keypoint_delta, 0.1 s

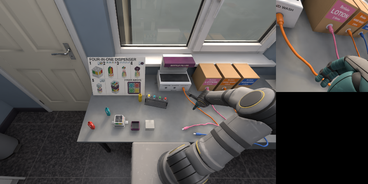R 393 684 402, -17 99 -4, 81 16 56, 30, tips 13 18 105, 20 60 105, 5 61 105. Base. Head 0 52. Camera 773, 0 79 62, 100 0 0

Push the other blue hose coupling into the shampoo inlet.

R506507467506501491493500507t500500500m500500500
